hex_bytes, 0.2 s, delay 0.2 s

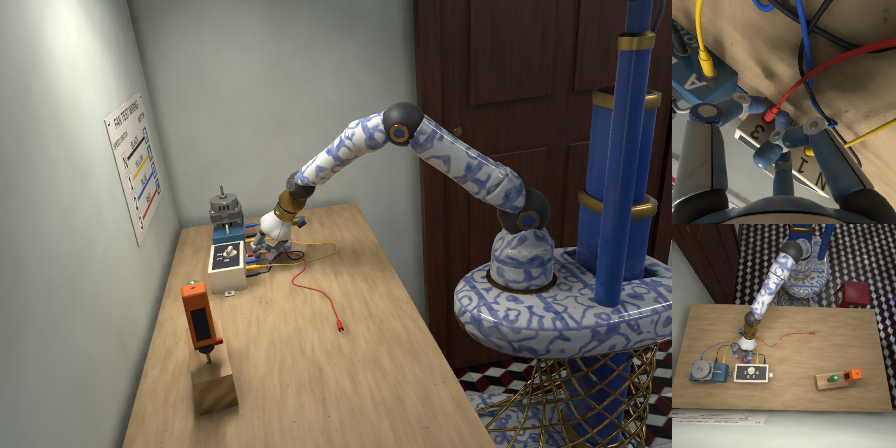R -275 635 1333, -57 81 15, 14 28 -95, 20, tips 0 -31 141, -18 -10 95, -3 0 144. Base. Camera 664, -4 39 92, 100 10 0

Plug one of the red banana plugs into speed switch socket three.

800800800800800800DC38008008008008008008307F57E37FF8007FE
